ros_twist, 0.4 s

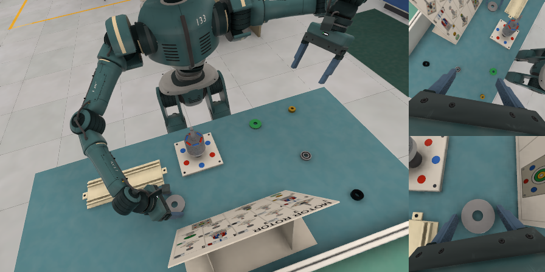R 535 -212 839, -13 49 -86, 96 27 0, 87. L 412 302 1158, 13 -40 -91, -95 -31 0, 90. Base. Camera 863 -107 1591, -61 9 -79, 28 95 -11

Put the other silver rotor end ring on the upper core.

right_twist: {linear: {x: 0.000, y: 0.001, z: -0.007}, angular: {x: 0.00, y: 0.00, z: 0.00}}
right_gripper: {position: 0.047}
left_twist: {linear: {x: 0.000, y: 0.000, z: 0.000}, angular: {x: 0.00, y: 0.00, z: 0.00}}
left_gripper: {position: 0.090}
cmd_vel: {linear: {x: 0.000, y: 0.000}, angular: {z: 0.000}}
